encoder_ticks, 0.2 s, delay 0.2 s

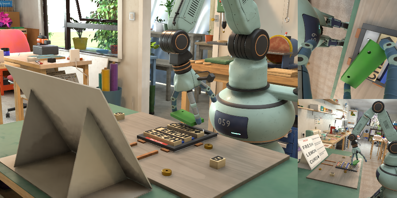R joints 6 20 127 7 48 6, 277 -10 87, -36 11 -93, 89 -27 -38, 142, tips 0 -80 147, 72 41 145, -71 41 145. Torso joints 290. Base. Camera 1264 735 412, -69 -68 -23, -70 71 2
2113,2277,3492,2123,2595,2115,142,0,-80,147,72,41,145,-71,41,145,290,0,0,2048

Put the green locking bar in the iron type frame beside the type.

2045,2285,3513,2055,2587,2052,132,0,-80,147,60,38,149,-59,37,150,290,0,0,2048
